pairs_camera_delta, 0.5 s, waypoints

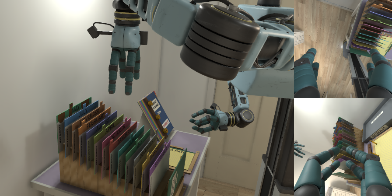R 194 95 1178, -97 4 -25, -15 69 70, 13, tips 18 -15 131, 19 14 131, -19 14 131, -19 -15 131. L -53 -42 713, -6 94 33, 11 -33 94, 112, tips 19 66 131, 19 -66 131, -19 -66 131, -19 66 131. Base. Camera 663, 6 -94 -33

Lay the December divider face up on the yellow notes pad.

R: position x=-53 y=-64 z=-51 rotation rx=+25.0 ry=-25.6 rz=+7.4 grip=-1 thumb thumb_x=+0 thumb_y=+0 thumb_z=+0 index index_x=+0 index_y=+0 index_z=+0 middle middle_x=+0 middle_y=+0 middle_z=+0 ring ring_x=+0 ring_y=+0 ring_z=+0 | L: position x=+0 y=+0 z=+0 rotation rx=+0.0 ry=+0.0 rz=+0.0 | base forward=+0 left=+0 turn_left=+0.0
